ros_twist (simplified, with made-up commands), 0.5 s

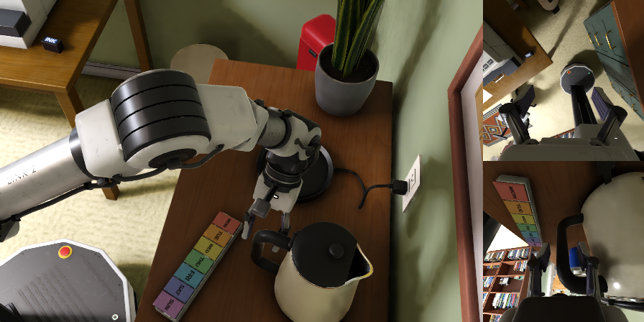R 468 -496 992, -47 -17 -87, 39 -92 -3, 48. L 564 247 1255, 0 0 -100, 0 -100 0, 96. Camera 185 -747 1821, 37 41 -83, 73 -68 0

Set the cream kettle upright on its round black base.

right_twist: {linear: {x: -0.029, y: -0.011, z: -0.034}, angular: {x: -0.01, y: 0.00, z: -0.01}}
right_gripper: {position: 0.048}
left_twist: {linear: {x: -0.001, y: 0.000, z: 0.000}, angular: {x: 0.00, y: 0.00, z: 0.00}}
left_gripper: {position: 0.096}
